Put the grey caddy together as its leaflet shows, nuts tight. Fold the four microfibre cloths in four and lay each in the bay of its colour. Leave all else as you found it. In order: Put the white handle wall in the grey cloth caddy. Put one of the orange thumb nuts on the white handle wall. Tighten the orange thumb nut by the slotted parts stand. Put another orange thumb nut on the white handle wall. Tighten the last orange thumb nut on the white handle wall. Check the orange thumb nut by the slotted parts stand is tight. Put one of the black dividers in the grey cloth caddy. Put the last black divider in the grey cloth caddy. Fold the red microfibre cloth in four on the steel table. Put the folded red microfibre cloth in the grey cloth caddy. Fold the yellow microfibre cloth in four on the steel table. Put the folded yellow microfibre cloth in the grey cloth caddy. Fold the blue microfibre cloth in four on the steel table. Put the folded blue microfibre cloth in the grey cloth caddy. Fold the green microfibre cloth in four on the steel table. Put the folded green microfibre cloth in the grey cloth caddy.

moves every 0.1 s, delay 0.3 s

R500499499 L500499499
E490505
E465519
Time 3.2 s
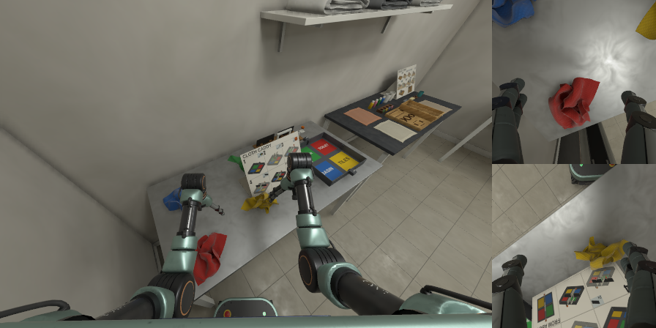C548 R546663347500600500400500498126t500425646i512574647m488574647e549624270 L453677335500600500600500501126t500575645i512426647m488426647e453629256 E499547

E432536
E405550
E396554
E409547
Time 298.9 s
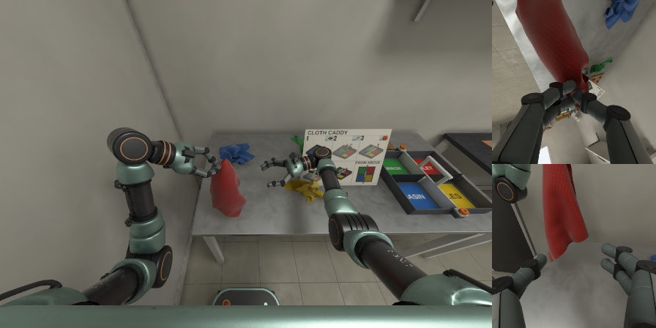C549 R522639354405527482481500598074t500454645i512545647m488545647e570612285 L474600334562570537492459591000t500506645i512494648m488494646e436625268 E500549

hold
hold
hold
R491499500500497499500t500505500i500495500m500495500
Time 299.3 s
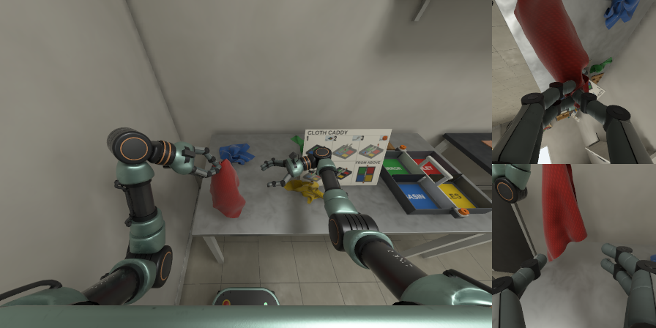C549 R522639354405527482481500598074t500454645i512545647m488545647e570612285 L474600334562570537492459591000t500506645i512494648m488494646e436625268 E500549

R482500501501494497500
R473500503502491496500t500505500i500495500m500495500
R469500504502490495500t500505500i500495500m500495500
R468500505501490495500t500503500i500498500m500498500
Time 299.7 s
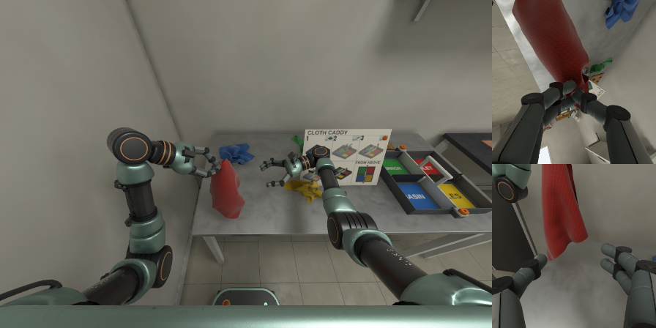C549 R519639354406528478477500597068t500457645i512542647m488542647e567610288 L474600334562570537492459591000t500506645i512494648m488494646e436625268 E500549

R470500504501491495500t500501500
R471501500502492496500t500505500i500496500m500496500
R470503495502493497500t500501500i500499500m500499500e481458524
R470508490501496498500t500505500i500496500m500496500e483477512
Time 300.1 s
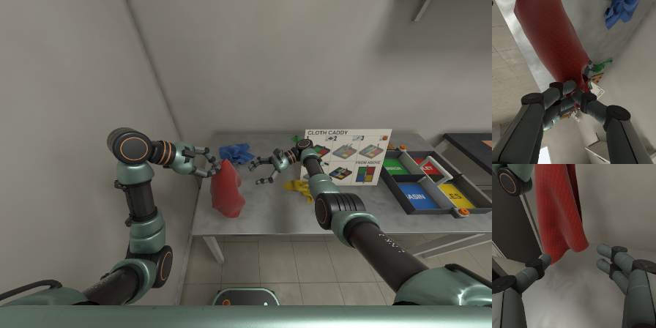C549 R507640356412534466464500593061t500461645i512539647m488539647e559599298 L475600334562570537492459591000t500506645i512494648m488494646e436625268 E500549

R471509487t500499500i500500499m500499500e484505496
R474511486i500501500e486522486
R480507488i500501500m500501500
R489504492 L500499499
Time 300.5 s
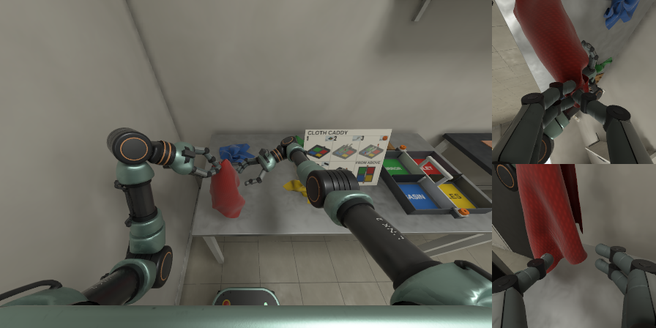C549 R495644353416537461458500591055t500464645i512536647m488536647e552591302 L475600333562570537492459591000t500506645i512494648m488494646e436625267 E500549

R496501495
hold
hold
hold
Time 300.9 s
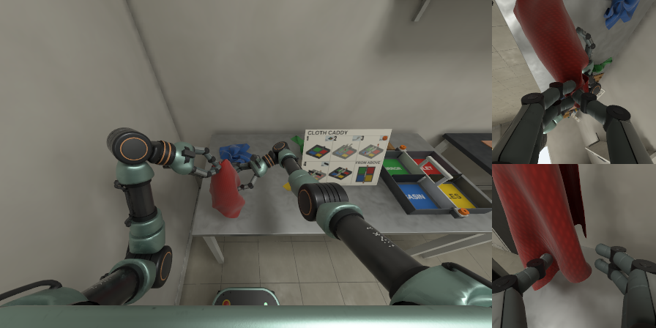C549 R489646351416537461458500591057t500462645i512537646m488537647e549596299 L474600334562570537492459591000t500506645i512494648m488494646e436625268 E500549

R500498498
hold
hold
hold
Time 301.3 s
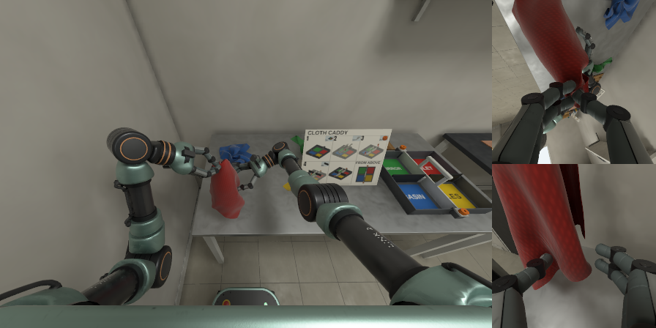C549 R489646351416537461458500591057t500462645i512537646m488537647e548596299 L474600334562570537492459591000t500506645i512494648m488494646e436625268 E500549

hold
Rt500503500i500497500m500497500
Rt500505500i500495500m500495500
Ri500495500m500495500
Rt500505500i500495500m500495500
Rt500505500i500495500m500495500
Rt500505500i500495500m500495500
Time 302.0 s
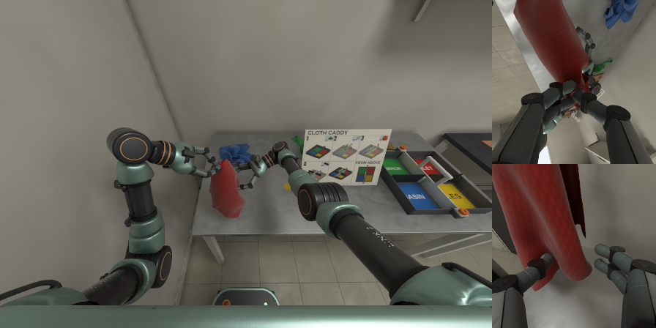C549 R489646351416537461458500591052t500465645i512534647m488534647e548596299 L474600334562570537492459591000t500506645i512494648m488494646e436625268 E500549

Rt500505500i500495500m500495500
Rt500505500i500495500m500495500
Rt500505500i500495500m500495500
Rt500505500i500495500m500495500
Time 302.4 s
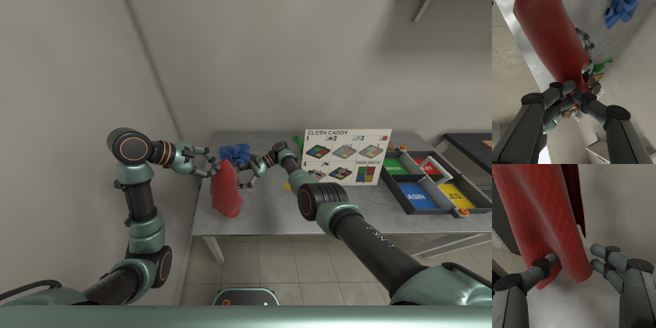C549 R489646351416537461458500591042t500470645i512529647m488529647e548596299 L474600334562570537492459591000t500506645i512494648m488494646e436625268 E500549

Rt500505500i500495500m500495500
Rt500505500i500495500m500495500
Rt500505500i500495500m500495500
Rt500505500i500495500m500495500
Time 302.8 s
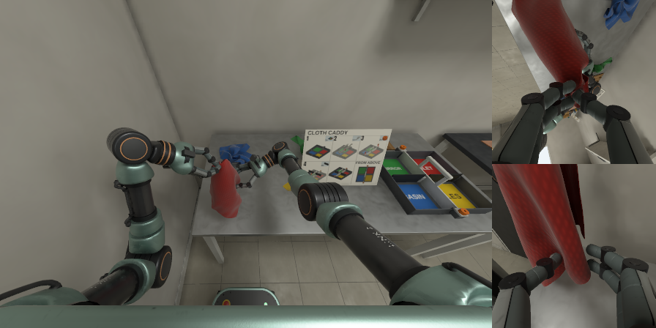C549 R489646351416537461458500591029t500477645i512523647m488523647e548596299 L474600334562570537492459591000t500506645i512494648m488494646e436625268 E500549

Rt500505500i500495500m500495500
Rt500505500i500495500m500495500
Rt500505500i500495500m500495500
Rt500505500i500495500m500494500
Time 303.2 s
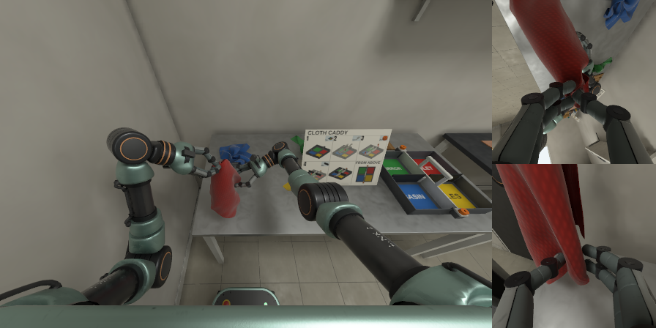C549 R489646351416537461458500591019t500482645i512518647m488518647e548596299 L474600334562570537492459591000t500506645i512494648m488494646e436625268 E500549

Rt500505500i500495500m500494500
Rt500505500i500495500m500494500
Rt500505500i500495500m500494500
Rt500505500i500495500m500494500
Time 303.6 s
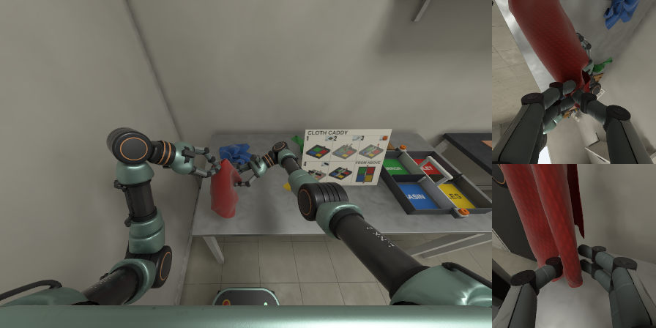C549 R489646351416537461458500591006t500489645i512512647m488511647e548596299 L474600334562570537492459591000t500506645i512494648m488494646e436625268 E500549

Rt500505500i500494500m500493499
Rt500506500i500494500m500493499
Rt500502499i500492499
Rt500511495i500491496m500489496
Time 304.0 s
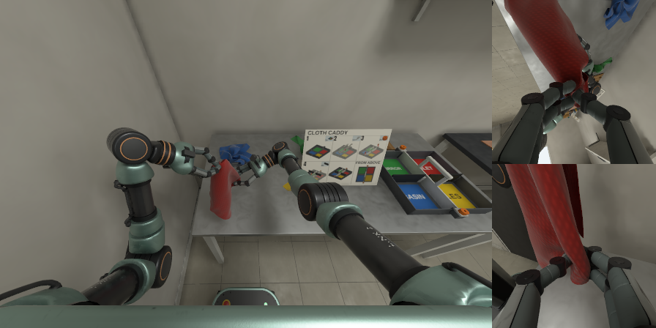C549 R489646351416537461458500591000t500492646i512508647m488507648e548596299 L474600334562570537492459591000t500506645i512495648m488494646e436625268 E500549

Rt500520490i500484492m500482492
Rt500527485i500480489m500478488
hold
hold
